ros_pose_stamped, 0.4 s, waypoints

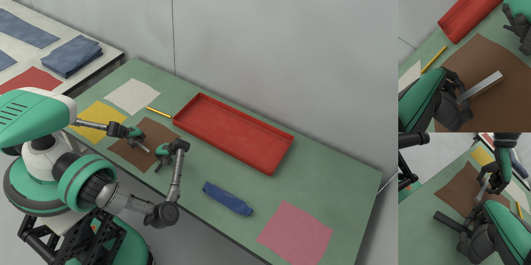R 440 -175 20, 1 0 -100, -5 100 -1, 3, tips 18 33 107, 18 58 109, 6 45 64, -10 43 56, -22 41 52. L 450 6 22, 0 -2 -100, -100 10 0, 3, tips 18 -33 107, 20 -58 108, 6 -45 63, -10 -43 56, -22 -42 51. Base. Camera -198 -805 1274, 55 36 -76, 58 -82 3
right_pose: {position: {x: 0.4403, y: -0.1749, z: 0.0205}, orientation: {x: -0.027, y: 1.000, z: -0.003, w: 0.003}}
right_gripper: {position: 0.0033}
right_thumb: {thumb_x: 0.0176, thumb_y: 0.0331, thumb_z: 0.1069}
right_index: {index_x: 0.0182, index_y: 0.0580, index_z: 0.1089}
right_middle: {middle_x: 0.0064, middle_y: 0.0447, middle_z: 0.0635}
right_ring: {ring_x: -0.0098, ring_y: 0.0433, ring_z: 0.0565}
right_little: {little_x: -0.0219, little_y: 0.0414, little_z: 0.0516}
left_pose: {position: {x: 0.4497, y: 0.0060, z: 0.0221}, orientation: {x: 0.671, y: -0.741, z: 0.007, w: 0.005}}
left_gripper: {position: 0.0032}
left_thumb: {thumb_x: 0.0183, thumb_y: -0.0333, thumb_z: 0.1066}
left_index: {index_x: 0.0196, index_y: -0.0577, index_z: 0.1082}
left_middle: {middle_x: 0.0063, middle_y: -0.0452, middle_z: 0.0629}
left_ring: {ring_x: -0.0100, ring_y: -0.0428, ring_z: 0.0562}
left_little: {little_x: -0.0219, little_y: -0.0416, little_z: 0.0511}
base: {forward: 0.0000, left: 0.0000, turn_left: 0.000}

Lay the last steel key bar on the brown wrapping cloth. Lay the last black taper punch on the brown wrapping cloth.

right_pose: {position: {x: 0.4400, y: -0.1739, z: 0.0209}, orientation: {x: -0.027, y: 1.000, z: 0.001, w: 0.006}}
right_gripper: {position: 0.0000}
right_thumb: {thumb_x: 0.0182, thumb_y: 0.0431, thumb_z: 0.1016}
right_index: {index_x: 0.0200, index_y: 0.0482, index_z: 0.1034}
right_middle: {middle_x: 0.0064, middle_y: 0.0447, middle_z: 0.0634}
right_ring: {ring_x: -0.0099, ring_y: 0.0435, ring_z: 0.0562}
right_little: {little_x: -0.0212, little_y: 0.0414, little_z: 0.0526}
left_pose: {position: {x: 0.4492, y: -0.0015, z: 0.0188}, orientation: {x: 0.704, y: -0.710, z: 0.005, w: 0.006}}
left_gripper: {position: 0.0000}
left_thumb: {thumb_x: 0.0184, thumb_y: -0.0410, thumb_z: 0.1024}
left_index: {index_x: 0.0204, index_y: -0.0493, index_z: 0.1029}
left_middle: {middle_x: 0.0063, middle_y: -0.0444, middle_z: 0.0626}
left_ring: {ring_x: -0.0101, ring_y: -0.0431, ring_z: 0.0561}
left_little: {little_x: -0.0214, little_y: -0.0412, little_z: 0.0514}
base: {forward: 0.0001, left: 0.0008, turn_left: 0.000}
